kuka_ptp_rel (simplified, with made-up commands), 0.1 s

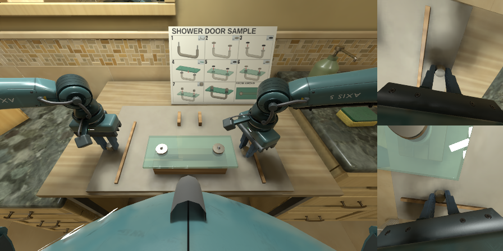R joints 107 46 -121 120 -89 68 -41, 379 -183 37, 0 0 -100, 93 37 -1, 25. L joints 107 58 -121 118 -89 71 -123, 395 254 37, 0 0 -100, 0 100 0, 25. Torso joints 324. Base. Head 0 48. Camera 109 0 450, 67 0 -74, 0 -100 0

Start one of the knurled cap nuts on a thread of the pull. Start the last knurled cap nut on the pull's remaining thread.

R: PTP_REL {A1 1.71, A2 0.11, A3 1.48, A4 0.29, A5 2.30, A6 1.83, A7 -3.69}
R: GRIP(16.7)
L: PTP_REL {A1 2.05, A2 -1.94, A3 0.59, A4 0.93, A5 2.22, A6 0.92, A7 2.18}
L: GRIP(16.3)
